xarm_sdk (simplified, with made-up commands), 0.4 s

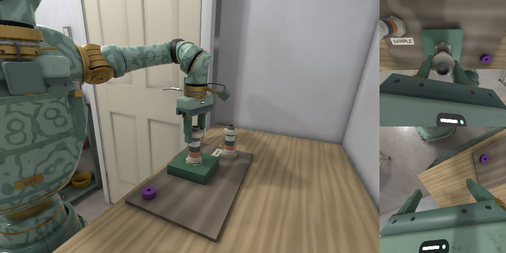R 411 -10 222, 0 0 -100, 0 100 0, 110. L 415 361 126, 0 0 -100, -2 -100 0, 47. Base. Camera 748 -65 339, -60 73 -32, 77 64 2
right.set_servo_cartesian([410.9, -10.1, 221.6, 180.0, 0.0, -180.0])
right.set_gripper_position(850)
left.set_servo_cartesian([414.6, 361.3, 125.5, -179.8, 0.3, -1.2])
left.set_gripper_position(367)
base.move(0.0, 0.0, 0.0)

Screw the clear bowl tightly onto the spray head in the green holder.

right.set_servo_cartesian([411.6, -10.0, 221.1, 180.0, 0.0, -180.0])
left.set_servo_cartesian([414.6, 360.2, 123.0, -180.4, 0.0, -41.4])
left.set_gripper_position(295)
base.move(-0.1, 0.0, 0.0)
